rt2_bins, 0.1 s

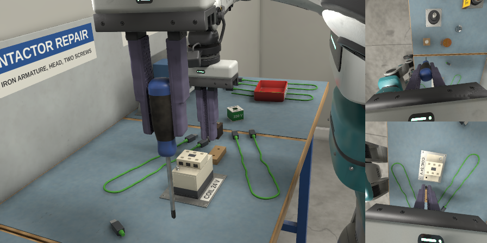R 392 -30 105, 0 -1 -100, 99 -17 0, 8. L 368 319 287, 1 0 -100, 100 -5 1, 29. Base. Camera 218 734 478, 27 -88 -40, -96 -26 -7

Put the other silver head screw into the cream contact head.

0 128 134 125 128 128 128 255 128 128 128 128 128 128 255 128 128 128
